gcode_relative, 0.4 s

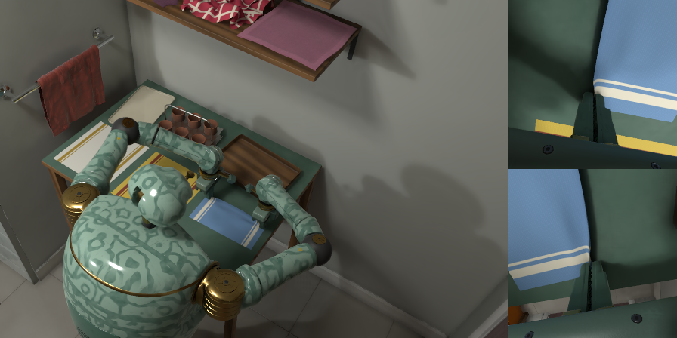R 538 -127 16, -1 0 -100, 100 2 -1, 2. L 536 109 15, 0 0 -100, -100 -1 0, 2. Base. Camera -390 -538 1455, 59 30 -75, 53 -84 8

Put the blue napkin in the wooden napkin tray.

T1 G91 G1 X-15.3 Y0.6 Z64.1 A0.1 B-0.8 C-1.0 S0.0
T2 G91 G1 X-15.1 Y-1.2 Z64.1 A0.0 B0.0 C0.0 S0.0
